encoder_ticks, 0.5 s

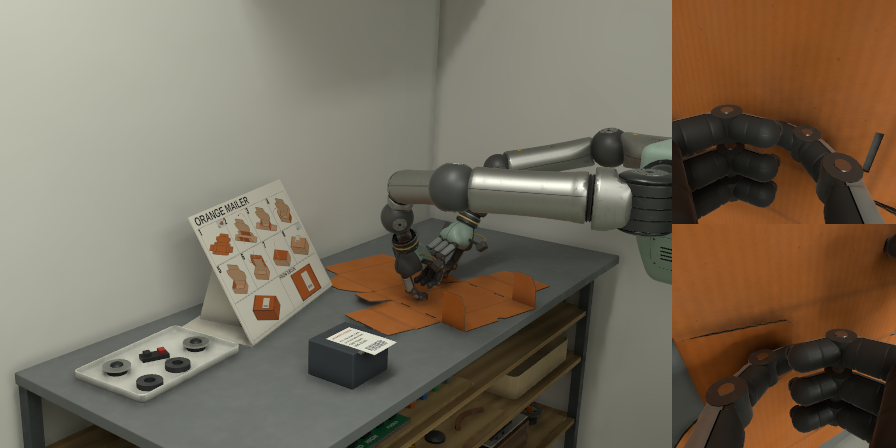R joints 89 16 -105 65 -49 13 59, 693 2 25, 19 44 -88, 5 89 45, 0, tips 0 3 143, 23 12 109, 0 11 109, -23 11 108. L joints 90 28 -104 65 -62 27 34, 641 129 16, -4 -42 -91, 12 90 -42, 0, tips 0 -2 144, 23 -11 109, 0 -11 108, -23 -11 109. Torso joints 658. Base. Camera -544 1649 721, 67 -69 -27, -71 -70 2
3065,2233,859,2782,1494,2200,2722,0,0,3,143,23,12,109,0,11,109,-23,11,108,3067,2364,864,2782,1337,2353,2439,0,0,-2,144,23,-11,109,0,-11,108,-23,-11,109,658,0,0,2048

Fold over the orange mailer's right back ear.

3147,2247,867,2844,1417,2225,2774,0,0,-4,147,23,12,108,0,12,109,-23,11,108,3126,2376,858,2775,1277,2379,2420,21,0,26,154,23,-12,109,0,-11,108,-23,-12,109,656,0,0,2048
